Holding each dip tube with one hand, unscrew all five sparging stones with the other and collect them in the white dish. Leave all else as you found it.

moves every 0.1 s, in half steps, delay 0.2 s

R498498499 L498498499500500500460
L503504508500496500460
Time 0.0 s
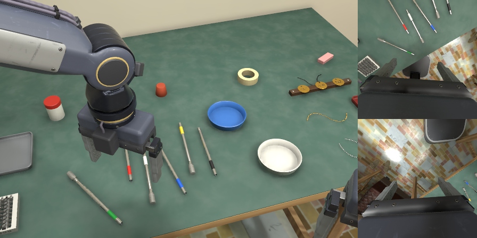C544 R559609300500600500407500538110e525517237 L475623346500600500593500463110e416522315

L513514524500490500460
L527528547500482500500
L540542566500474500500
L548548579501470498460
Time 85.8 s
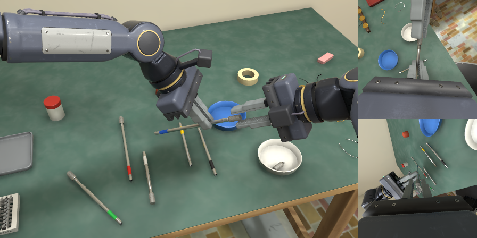C544 R526621375421553532537581455019e558573280 L514630380554584496472514405006e415556347

R496498498407564537500
R496498498401566539500
R496498498400566541500
R496498498400568541500
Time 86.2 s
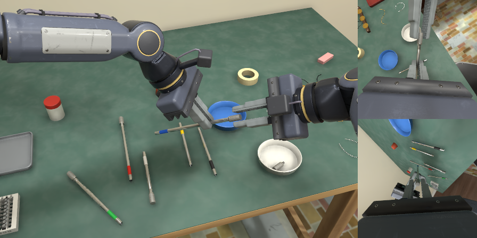C544 R526621375421553532492542410019e555569282 L514630380554584497472514405006e415556347

R496500498401568539500
R496498498401566539500
R498498499400566541500
R498498499401566539500
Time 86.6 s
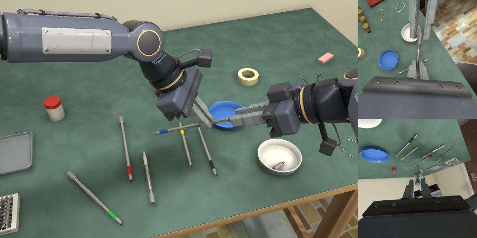C544 R526621375422553532446468422019e552564284 L514630380554584497472514405006e415556347

R498498499401566539500
R496498498400568541500
R496500498400568541500
R496498498400566541500
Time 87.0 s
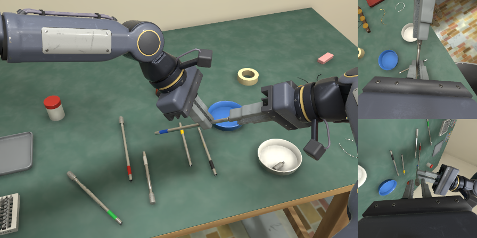C544 R526621375421553532442419493019e548561286 L514630380554584497472514405006e415556347

R498498499401566539500
R499498497400568541500
R497498497400568541500
R497500497399568540500
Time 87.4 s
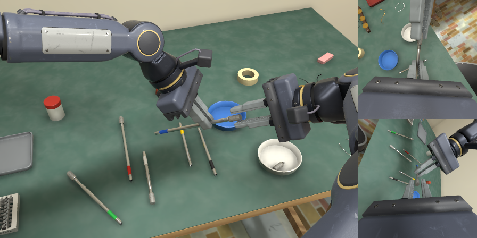C544 R526621375421553532481430569019e545559289 L514630380554584497472514405006e415556347

R496500500401566539500
R498498499400566541500
R496498498400568541500
R498500499399568540500
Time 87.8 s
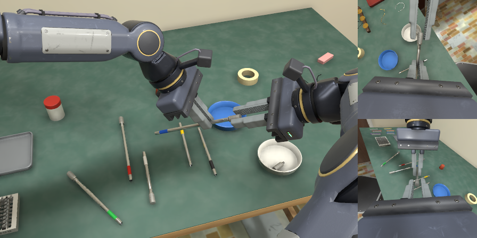C544 R525621375421553532534495594019e541557291 L514630380554584497472514405006e415556347

R496498498401566539500
R498500499401568539500
R496498498399568540500
R496498498400568541500
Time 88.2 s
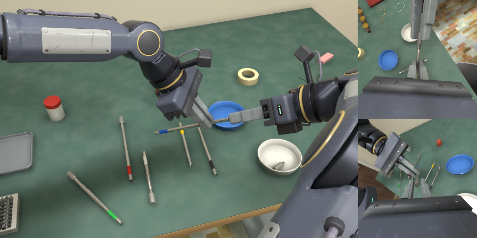C544 R525621375421553532562563547019e538556293 L514630380554584497472514405006e415556347

R498498499400568541500
R499498497407564537481
R499498497441540524500
R496498498476516509500
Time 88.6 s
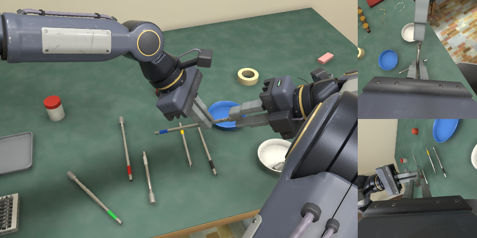C544 R525621375421553532543584466019e535555295 L514630380554584497472514405006e415556347

hold
hold
hold
hold
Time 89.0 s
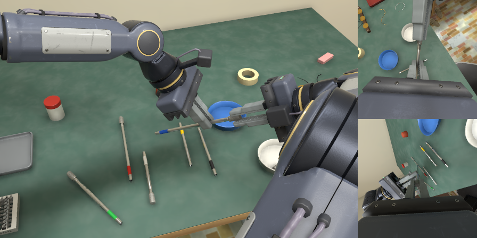C544 R525621375421553532536581454011e534555296 L514630380554584497472514405006e415556347

hold
R499498497540474485500e501506503
R499498497580446468500
R499498497600432459500
R498496499601432460500
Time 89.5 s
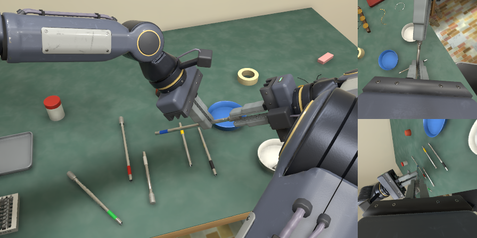C544 R525621375421553532551585484011e535555296 L514630380554584497472514405006e415556347

R498498499599434461500
R501498498599434461500
R501498498601432460500
R501498498601432460500
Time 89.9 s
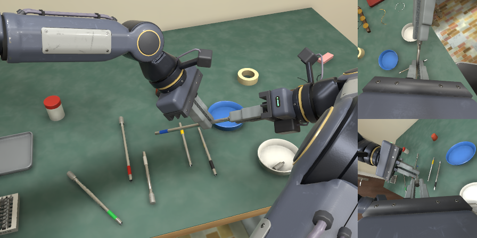C544 R525621375421553531559550563011e538556293 L514630380554584497472514405006e415556347

R499498497599434461500
R499498497601434460500
R501498498601434460500
R501496498601432460500
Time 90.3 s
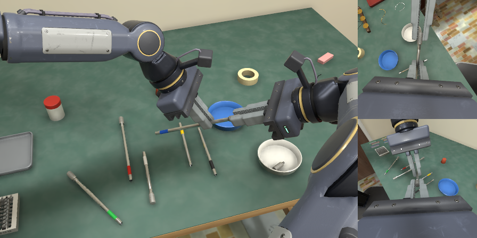C544 R525621375421553532523477595011e542557291 L514630380554584497472514405006e415556347

R501498498600434459500
R500498500599434461500
R501496498600434459500
R501496498600434459500
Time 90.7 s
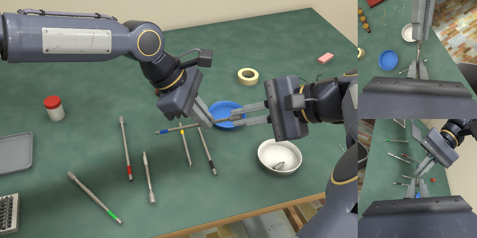C544 R525621375421553531469422554011e545559288 L514630380554584497472515405006e415556347

R501496498599434461500
R500498500601434462500
R500496500601432460500
R501496498601434460500
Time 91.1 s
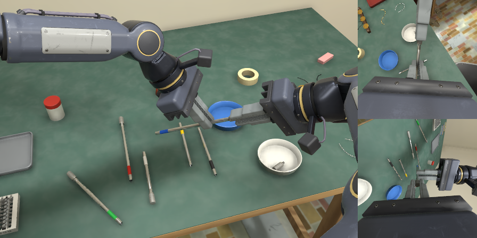C544 R525621375421553531439425473011e549562286 L514630380554584497472514405006e415556347

R501496498601434460500
R501498498601434460500
R501496498601432460500
R501496498601432460500
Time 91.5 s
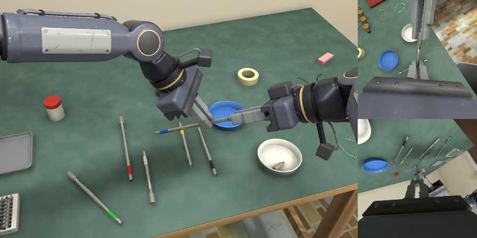C544 R525621375421553532455486412011e553566284 L514630380554584497472514405006e415556347

R501496498599434461500
R501496498599434461500
R501496498599434461500
R501496498595438464500
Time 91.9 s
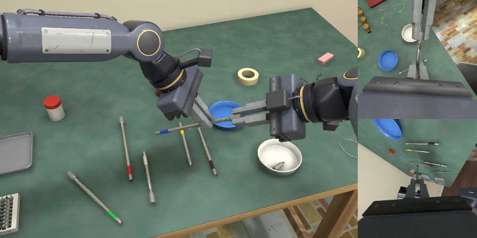C544 R526621375421553531506556418011e556570282 L514630380554584497472514405006e415556347

R501496498561462477500
R501496498526484490500
R501496498505498498500
hold
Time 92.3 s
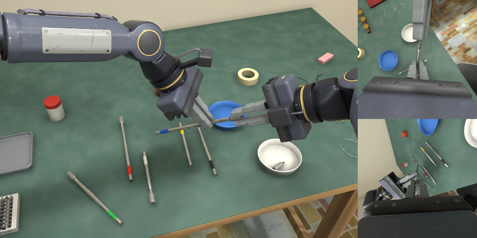C544 R526621375421553531538582457011e557573281 L514630380554584497472514405006e415556347

R501496498500502500510
R501496498500502500508
hold
hold
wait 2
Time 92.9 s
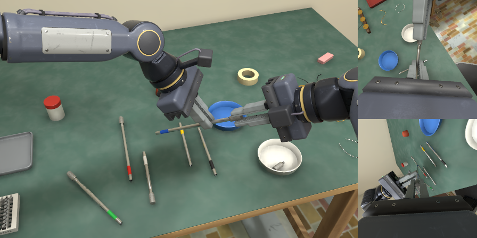C544 R526621375421553532538582457016e558573280 L514630380554584496472514405006e415556347

R496498498492504503500
R496498498459526517500
R496500498425552530500
R496498498407564537500
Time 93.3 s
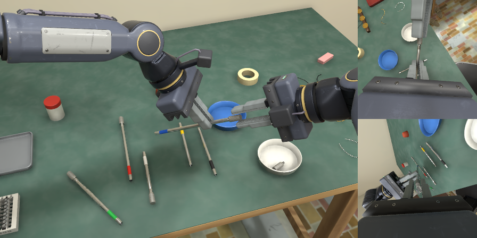C544 R526620375421553532535580451019e557573281 L514630380554584496472514405006e415556347

R496498498400568541500
R496498498399568540500
R496498498400566541500
R496498498401566539500
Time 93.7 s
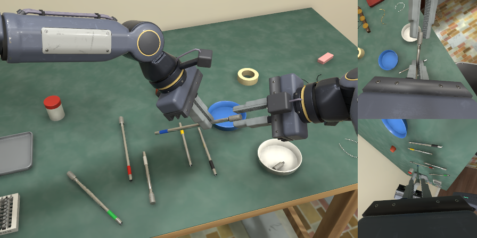C544 R526621375421553532484533407019e554568282 L514630380554584497472514405006e415556347

R498500499401566539500
R498498499401566539500
R496498498401566539500
R496498498399568540500
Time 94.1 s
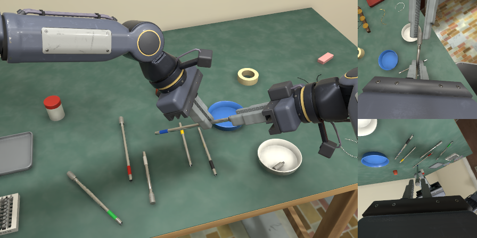C544 R526621375421553532444460427019e551564285 L514630380554584497472514405006e415556347

R496500498400568541500
R498498499401568539500
R499498497403566540500
R496498498403566540500
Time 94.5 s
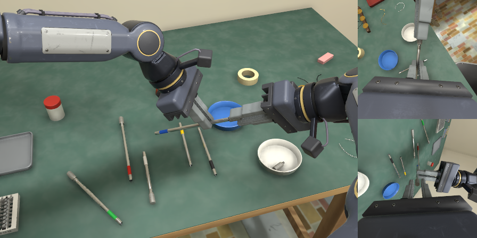C544 R526621375421553532445416504019e547560287 L514630380554584497472514405006e415556347

R496500498401566539500
R496498498400566541500
R498498499400568541500
R498500499401568539500
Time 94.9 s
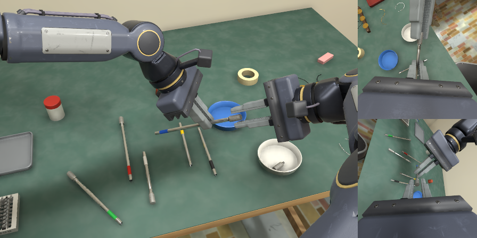C544 R526621375422553532488437576019e544558289 L514630380554584497472514405006e415556347

R496498498399568540500
R496498498403566540500
R498498499400568541500
R496500498399568540500
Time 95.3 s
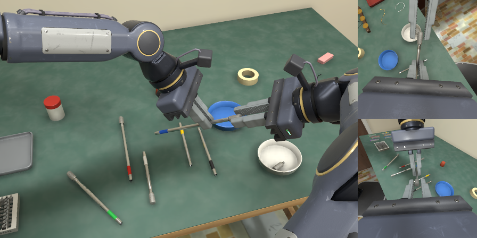C544 R525621375421553532540504592019e540557292 L514630380554584497472514405006e415556347

R497500497401566539500e478498519
R496498498403566540500
R498498499400568541500
R498498499401566539500
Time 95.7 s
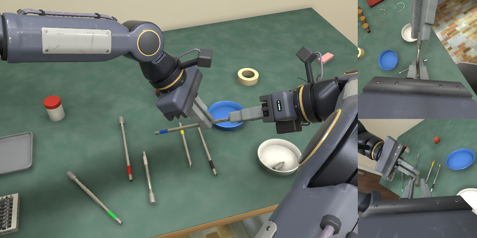C544 R525621375421553532562569537019e536555294 L514630380554584497472514405006e415556347

R499498497407562537481
R496498498441540524500
R497500497476516509500
hold
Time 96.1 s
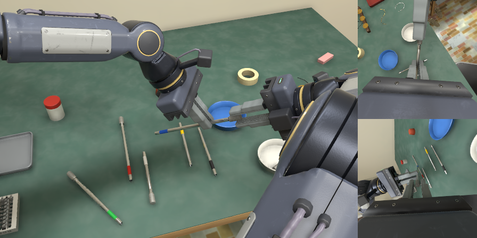C544 R525621375421553532539583460019e534555296 L514630380554584497472514405006e415556347

hold
R498498499500500500500
hold
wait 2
R499498497541474483500
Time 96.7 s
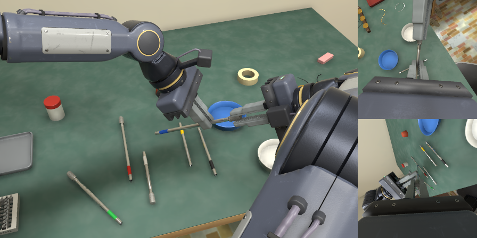C544 R525621375421553532537581455011e534555296 L514630380554584497472514405006e415556347

R499498497580448468500
R501496498599434461500
R500498500599434461500
R498498499600434459500
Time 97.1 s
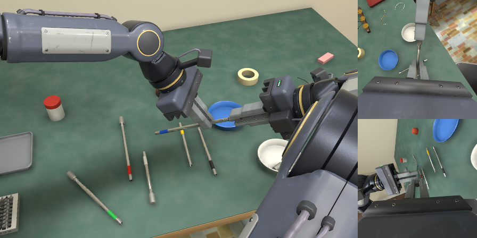C544 R525621375421553532557582506011e536555295 L514630380554584497472514405006e415556347

R499498497601434460500
R499496497599434461500
R501498498601432460500
R501496498601432460500
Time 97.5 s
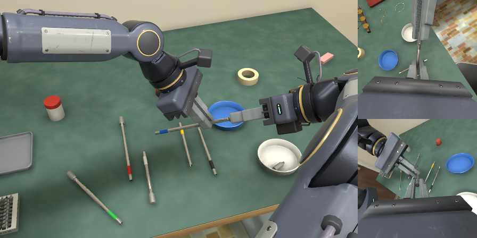C544 R525621375421553532554534577011e539556292 L514630380554584497472514405006e415556347

R501498498601432460500
R501498498599434461500
R501498498601434460500
R501496498601432460500
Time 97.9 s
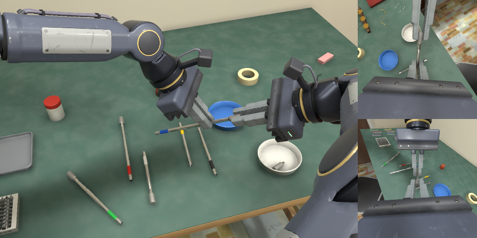C544 R525621375421553531509460591011e543558290 L514630380554584497472514405006e415556347

R501496498601432460500
R500498500601434460500
R501498498601434460500e512510492
R501496498601434460500
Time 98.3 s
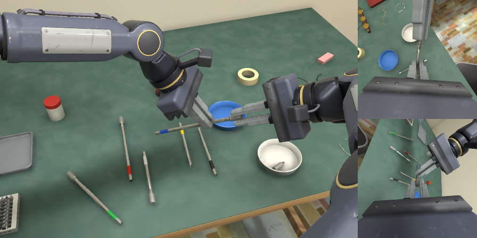C544 R525621375421553531458417536011e546560288 L514630380554584497472514405006e415556347

R501496498600434459500
R501496498600434459500
R501496498599434461500
R501496498599434461500
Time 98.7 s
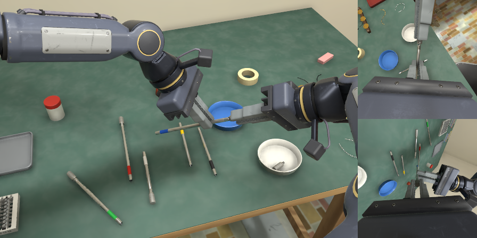C544 R526621375421553531438437453011e549562286 L514630380554584497472514405006e415556347

R501496498601434462500
R501496498601432460500
R501496498601434460500
R501496498601434462500
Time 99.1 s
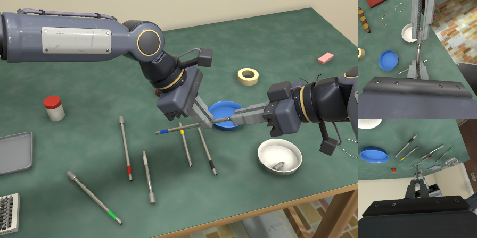C544 R526621375421553531466505406011e553566284 L514630380554584497472514405006e415556347

R501498498601432460500
R501496498599434461500
R501496498593440465500
R501496498562460475500
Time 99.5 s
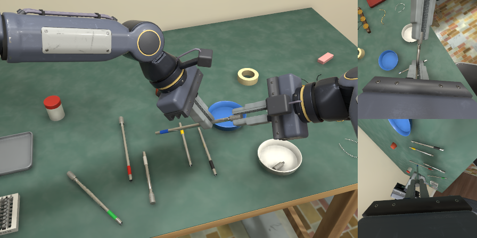C544 R526621375421553531519569430011e556570282 L514630380554584497472514405006e415556347

R501496498526484490500
R501496498
hold
R501496498500502500510
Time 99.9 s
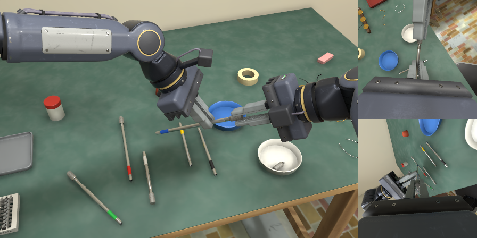C544 R526621375421553531538582457011e557572281 L514630380554584497472514405006e415556347

R501496498500502500508
hold
hold
R496498498492504503500
R496500498459526517500
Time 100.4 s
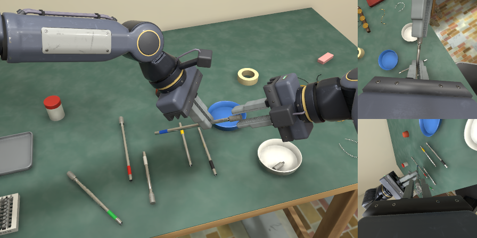C544 R526620375422553532538582457019e557572280 L514630380554584496472514405006e415556347

R496500498425552530500
R496498498404566538500
R496498498400568541500
R496498498400568541500
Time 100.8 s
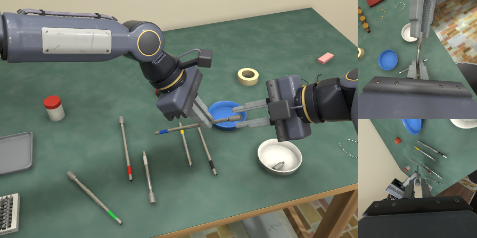C544 R526621375422553532506558419019e556569281 L514630380554584497472514405006e415556347

R496498498400566541500
R496498498399566540500
R498498499401566539500
R498498499401566539500
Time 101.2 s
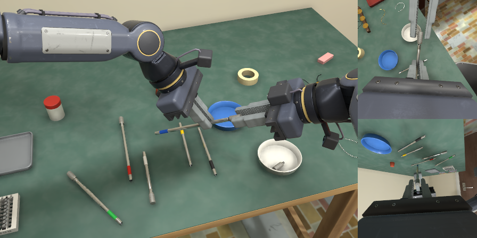C544 R526621375421553532455486412019e552565284 L514630380554584497472514405006e415556347

R496500498400568541500
R496498498400568541500
R496498498401566539500
R496498498401566539500
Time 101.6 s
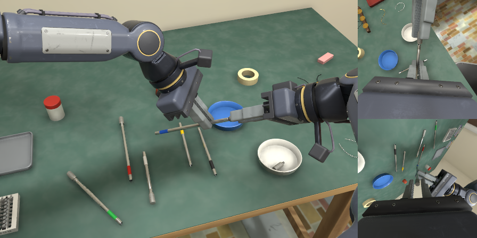C544 R526621375422553532439426473019e549561286 L514630380554584497472514405006e415556347

R498498499401566539500
R499498497400568541500
R498498499400568541500
R496500498403566540500
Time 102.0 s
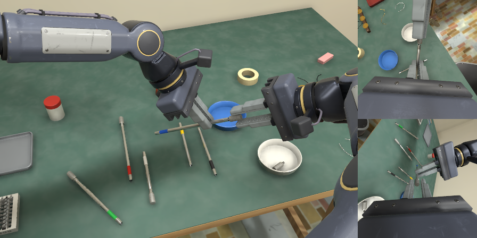C544 R526620375422553532469422554019e545559288 L514630380554584497472514405006e415556347

R496500498401566539500
R496500498400566541500
R498498499401566539500
R498498499401568539500
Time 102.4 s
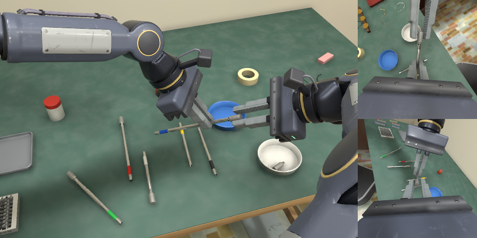C544 R526621375421553532522476595019e542557291 L514630380554584497472514405006e415556347

R496498498401568539500
R497498497400568541500
R497500497403566540500
R498500499400568541500
